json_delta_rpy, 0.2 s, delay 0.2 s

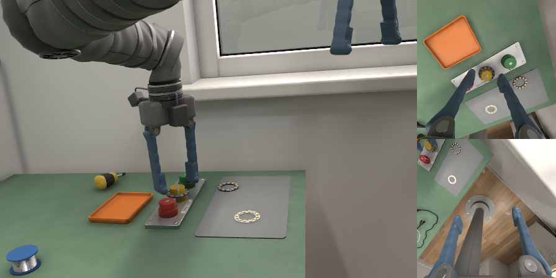R 400 -115 284, 0 0 -100, 17 -99 0, 124. L 631 148 49, -1 0 -100, 17 -99 0, 57. Camera -103 434 344, 86 -43 -27, -47 -88 -9

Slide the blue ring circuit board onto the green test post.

{"left": {"position": {"x": 0.0, "y": 0.1, "z": -0.8}}}
